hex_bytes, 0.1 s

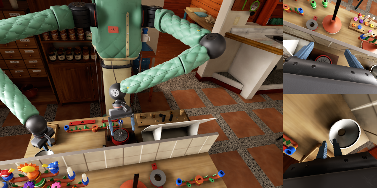R -464 889 516, 0 100 0, -31 0 -95, 20. L -37 709 525, 19 83 -52, -94 0 -33, 102. Base. Camera 975, 6 65 76, 100 -9 0

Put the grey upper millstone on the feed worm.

800800800800800800D178BB7F08AD8C47F26CA024800800800
